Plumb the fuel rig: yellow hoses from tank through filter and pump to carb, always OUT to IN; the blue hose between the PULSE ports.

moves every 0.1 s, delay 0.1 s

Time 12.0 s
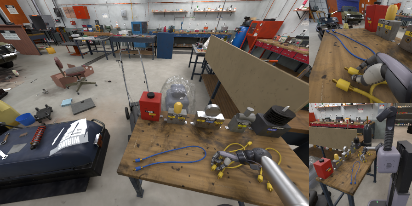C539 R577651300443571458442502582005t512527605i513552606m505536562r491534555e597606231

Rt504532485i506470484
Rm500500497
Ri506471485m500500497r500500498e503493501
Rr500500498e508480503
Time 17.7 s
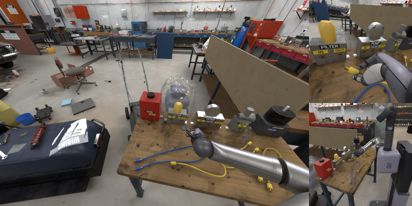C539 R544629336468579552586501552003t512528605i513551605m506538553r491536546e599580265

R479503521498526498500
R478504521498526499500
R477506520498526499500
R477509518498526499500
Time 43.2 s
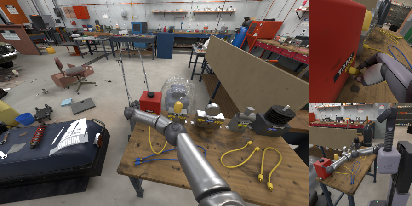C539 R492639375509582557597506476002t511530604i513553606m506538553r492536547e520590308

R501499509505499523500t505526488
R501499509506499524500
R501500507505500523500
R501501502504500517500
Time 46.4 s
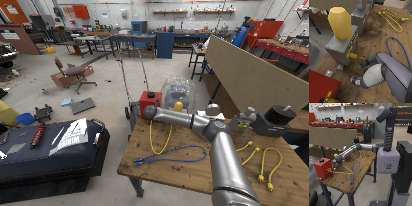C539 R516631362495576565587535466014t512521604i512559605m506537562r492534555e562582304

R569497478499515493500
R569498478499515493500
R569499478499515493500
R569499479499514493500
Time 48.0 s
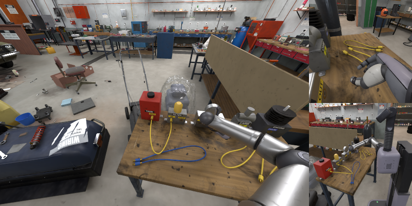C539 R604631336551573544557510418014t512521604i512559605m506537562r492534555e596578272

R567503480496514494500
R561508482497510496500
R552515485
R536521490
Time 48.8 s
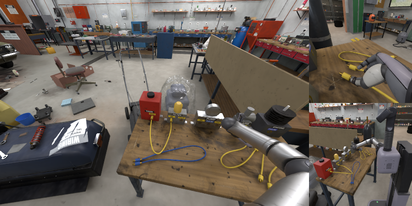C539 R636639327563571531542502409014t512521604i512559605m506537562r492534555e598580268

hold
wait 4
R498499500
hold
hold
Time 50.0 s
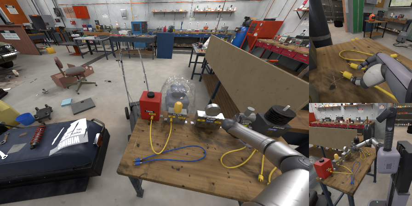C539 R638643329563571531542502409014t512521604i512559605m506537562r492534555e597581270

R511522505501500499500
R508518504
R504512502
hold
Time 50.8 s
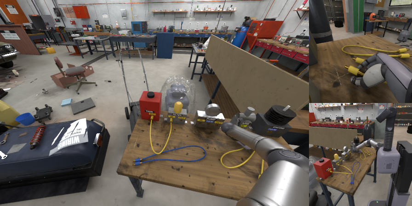C539 R642650330564570531542502409014t512521604i512559605m506537562r492534555e594583275

Rt500504500i500495500
Rt500505500
Ri500494500
Rt500504500i501494500
Rt500504500i501494500
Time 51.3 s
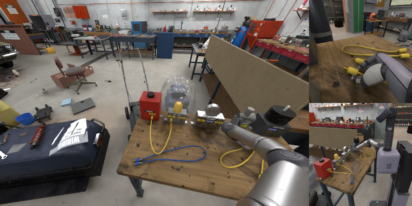C539 R642650330564570531542502409007t512525604i513553606m506537562r492534555e594583275

Rt501500500i500498499
Rt501512496i502486495m500500499r500500499
Rt502523491i504476490m500500497r500500497
R499497499t504530486i506471485
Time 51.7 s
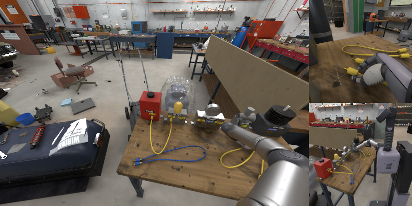C539 R642650330564570531542502409005t512526604i513550605m506537561r492534554e594583275

R498491499m500500497
R495482499t504529487m500500497r500500498
R486473501500499500500r500500498
R476465503499496501500m500500497r500500498
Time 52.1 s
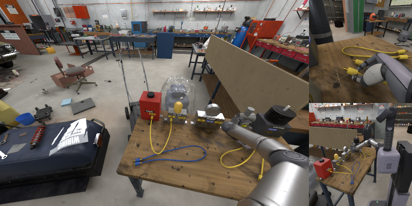C539 R641647330564570531542502409004t512527604i513550605m506537558r492534552e595582274

R463461506498491502500
R453459508498485502500m500500498r500500498
R444463511498481503500m500500498
R438470512498479503500
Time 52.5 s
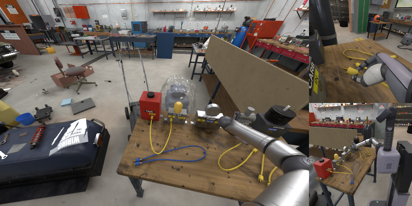C539 R627634333557573538554502416004t512527604i513550605m506537555r492534549e598579267

R433479514497479503500m500500498r500501498
R430487514497479503500
R429493515496478503500
R429496514496478503500
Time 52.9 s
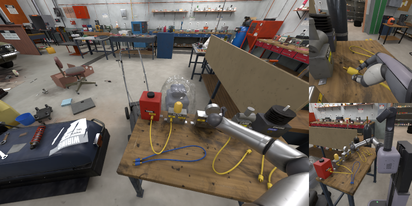C539 R609629337547575547570501428004t512527604i513550605m506537553r492535548e598578267

R429497514496478502500r500501499
R429498515496478502500e487497526
R429501515496478502500
R429505515496478502500
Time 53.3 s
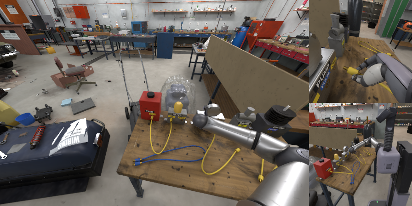C539 R586629342533578553585500447004t512527604i513550605m506537553r492536547e595576274

R430511515496478502500
R430515515496479502500
R432518515496480501500
R434518514496482501500
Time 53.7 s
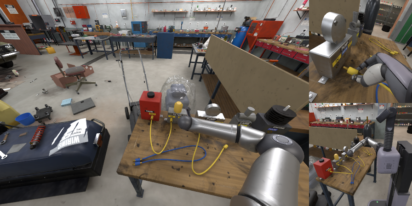C539 R561633348517581556596500471004t512527604i513550605m506537553r492536547e586576287

R441517516e465506533
R451515517
R467511520500497500500
R482508520
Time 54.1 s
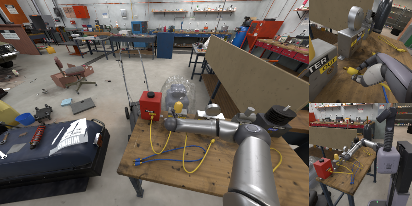C539 R544638354511583555598500481004t512527604i513550605m506537553r492536547e575578297

R493504515500499500500
hold
hold
hold
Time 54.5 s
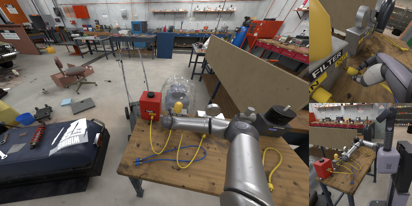C539 R543640358510583555598500482004t512527604i513550605m506537553r492536547e572578299

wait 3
R500499499
hold
hold
R501499500
R503499501
R503499502
R503499504
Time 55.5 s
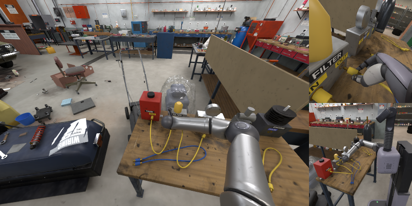C539 R543640358510583555598500482004t512527604i513550605m506537553r492536547e572578299

R501498505
R501498507
hold
R500499503
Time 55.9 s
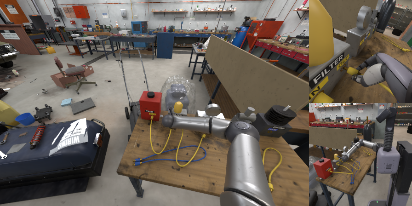C539 R544640360510583555598500482004t512527604i513550605m506537553r492536547e572578299

hold
hold
R498500503
R496500505
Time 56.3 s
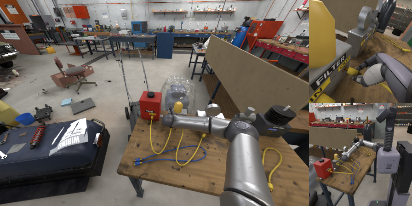C539 R544639361510583555598500482004t512527604i513550605m506537553r492536547e572578299

R496500508
R496499511
R497498513501500502500
R497498513501500505500
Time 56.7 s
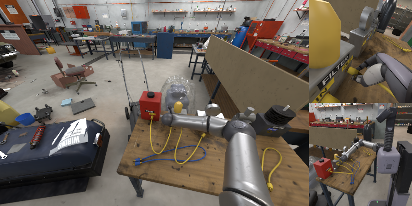C539 R544640363510583555598500482004t512527604i513550605m506537553r492536547e570578301

R498498513502500511500
R499499513503499516500
R500499512504499520500
R500499510505499522500
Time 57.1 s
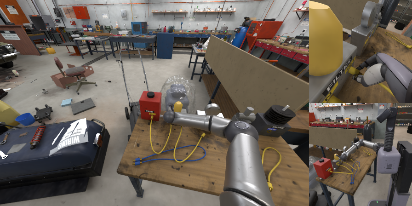C539 R544640365501583556598511481003t510529604i513552606m506537553r492536547e571578300

R499500510506499524500
R499500508506499523500
R500501503504499517500
R501502498503499510500
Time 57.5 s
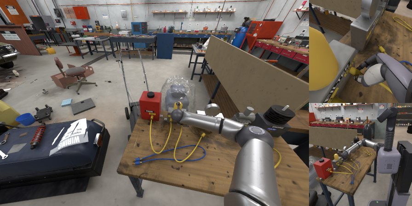C539 R544640366480577560591537483003t509529603i513552606m506537553r492536547e580578294

R500502497
hold
hold
hold
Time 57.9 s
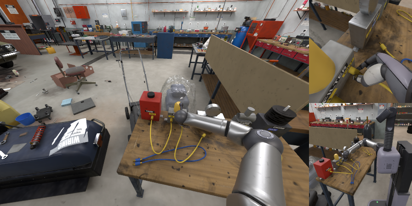C539 R544640364477576561590541484003t511528604i513551606m506537553r492536547e583578291

hold
Rt502515495i503484494
Rt499500500i500499500
Rt500499500i500501500
Rt500498500i499503500
Rt500497500i499503500
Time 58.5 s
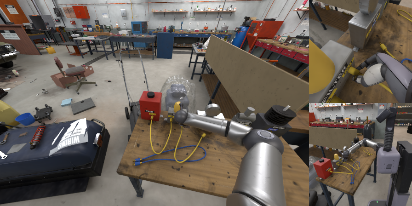C539 R544640364477575561590541484006t510526604i513553606m506537553r492536547e583578290

R499500499t501494500i500506500m500500502r500499502
Ri500504500m500498503r500499504
Rt501497500m500499506r500499504
Rt501499500m499499506r500499505
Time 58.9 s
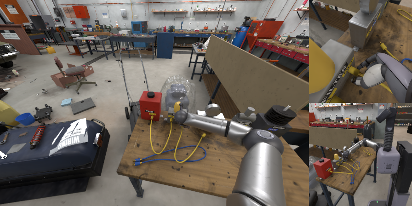C539 R544640364477576561590541484014t511521604i513558606m506536555r492535549e583578290

Rm499500505r500499505
R500498499t501500500m500500502
R500495497m500501502
R502489493500502499500r500500501
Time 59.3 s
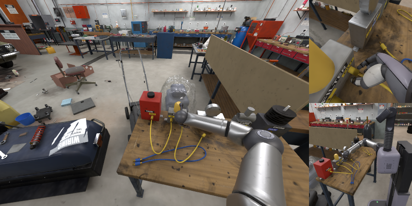C539 R544640364477576561590541484014t512521604i513559606m505536561r492534555e583578290

R504482487500505497500
R509477481500510494500
R515476476500515491500e504497496
R521479474499519489500
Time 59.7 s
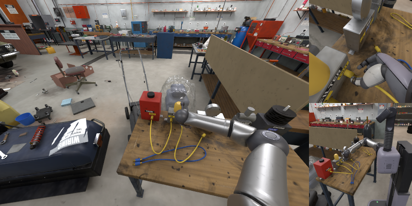C539 R546635360483576562590537478014t512521604i513559606m505536562r492534555e584577289

R525485472498522487500
R528491472498523487500
R530495472497523486500
R531497472496523487500
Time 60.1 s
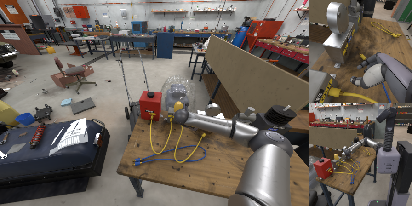C539 R557630350512578561586523454014t512521604i513559606m505536562r492534555e585576288

R531498472495523487500e500496499
R530503474494523487500e498493502
R527510477494522488500e492491507
R521518483494519490500e490492510
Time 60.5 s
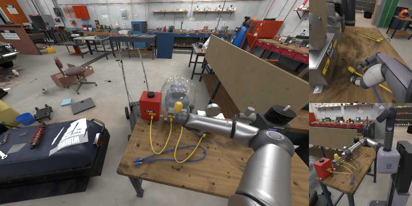C539 R566631342534578552576511436014t512521604i513559606m505536562r492534555e585576288

R514523490496514493500e486495513
R507521495e487497512
R503515498499504498500
hold
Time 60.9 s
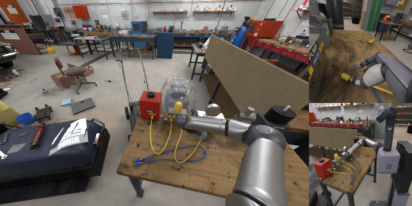C539 R571638339547577543565502424014t512521604i513559606m505536562r492534555e581573292

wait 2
R499499499
R500500500
R503506503
R507514507e494499505
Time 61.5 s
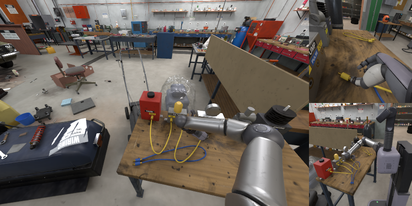C539 R572639339547577542565502424014t512521604i513559606m505536562r492534555e581573292

R510522510
R511525511
R509524509
R507520506
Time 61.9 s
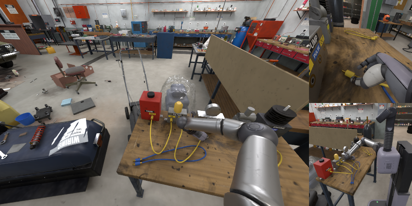C539 R575646342547577542565502424014t512521604i513559606m505536562r492534555e578574294

R503513503500500500500
hold
R500502499
hold
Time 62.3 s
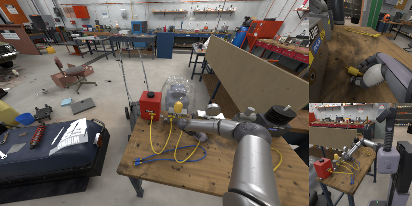C539 R576650343547577542565502424014t512521604i513559606m505536562r492534555e577576295

hold
Rt500503500i500493499
Rt500504500
Rt500504500i500493499
Rt500504500i500495500
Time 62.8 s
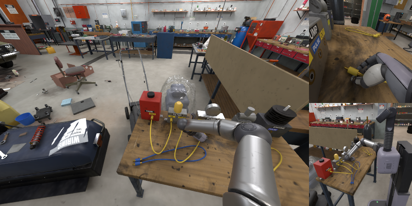C539 R576650343547577542565502424008t512524604i513553605m505536562r492534555e577576295

Rt500503500i500496500
Rt501504499i501496499
Rt502515495i503485494m500500498r500500498
Rt503525490i505476488m500500497
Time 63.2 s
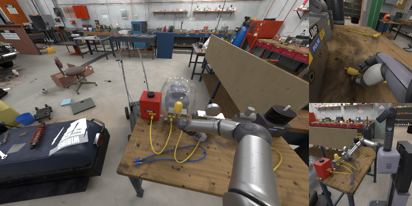C539 R576650343547577542565502424005t513526604i514550605m505537562r492534555e577576295

R499498500t503527488i505475487r500500497
R499494499499496500500t503528488i505474487m500500497
R499490498499492500500r500500498
R500487498499486501500m500500497r500500498
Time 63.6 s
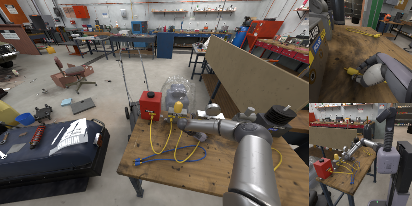C539 R576649343546578543567501426004t513527604i513550605m505537558r492534552e578575294

R500486499499482501500i505474486r500500498
R499485501498479501500
R498486502498477501500m500500498r500500498
R497487504498477500500
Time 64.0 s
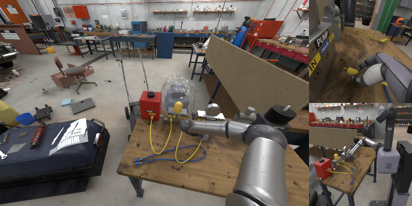C539 R576644344535579550581501442004t513527604i514549605m505537556r492534550e583572290

R497489506498477500500
R497490508498477500500m500501498r500501499
R497491509498477500500
R498492510498476500500
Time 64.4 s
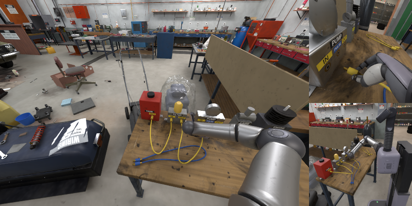C539 R575642346523580555592500461004t513527604i514549605m505537554r492534548e587571286

R498493510498477500500
R499494512498481500500r500501499
R500496512499486500500
R500497510499492500500
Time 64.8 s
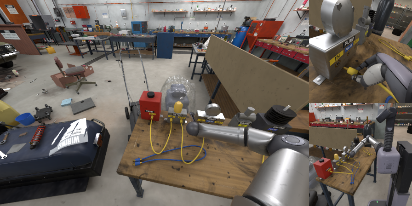C539 R574640350509582557599500485004t513527604i514549605m505538553r492535547e591571280

R500498506
hold
hold
hold
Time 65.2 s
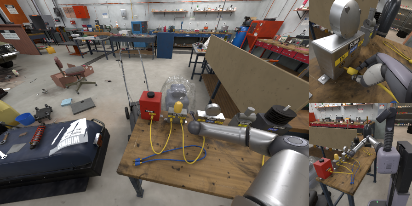C539 R574639352507582557599500489004t513527604i514549605m505538553r492536547e591571280

R502499500502500500500
R504499501504500499500
R504499503
R503499505t505527487r500501500
R502499507501500500500
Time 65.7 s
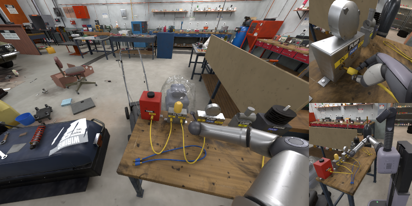C539 R576639353507580560599500489004t513527604i514549605m505538553r492536547e592571279

R501499508
R500499506
hold
hold
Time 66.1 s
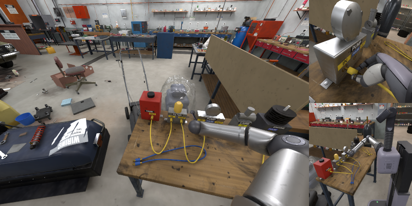C539 R576639355507580560599500489004t514527604i514550605m505538553r492536547e591571281

hold
hold
R498499503
R497500505
R497499508
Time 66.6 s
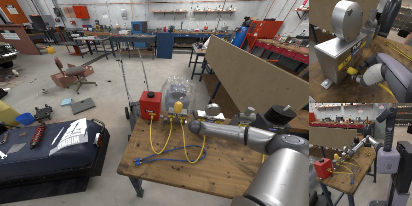C539 R576639355507580560599500488004t514527604i514550605m505538553r492536547e590571281

R497499510
R497498512501500502500
R498497513501500504500
R499498513503499510500
